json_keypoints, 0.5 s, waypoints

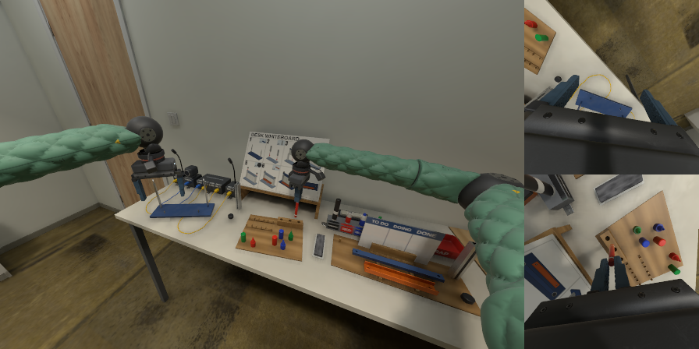R 726 -314 165, 0 0 -100, -70 71 0, 11. L 716 187 261, 0 0 -100, 0 100 0, 110. Base. Camera 154 -21 579, 88 -21 -44, -23 -97 0
{"right": {"points": [725.7, -313.8, 285.0, 736.8, -325.0, 165.1, 715.1, -302.9, 165.0]}, "left": {"points": [716.8, 187.2, 380.9, 716.4, 252.2, 260.9, 716.6, 122.2, 260.9]}, "base": [0.0, 0.0, 0.000]}

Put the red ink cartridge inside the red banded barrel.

{"right": {"points": [662.9, -489.1, 337.7, 673.2, -499.5, 217.7, 653.1, -478.9, 217.7]}, "left": {"points": [716.0, 185.7, 381.9, 715.8, 250.8, 261.9, 716.0, 120.8, 261.8]}, "base": [0.1, 0.0, 0.001]}
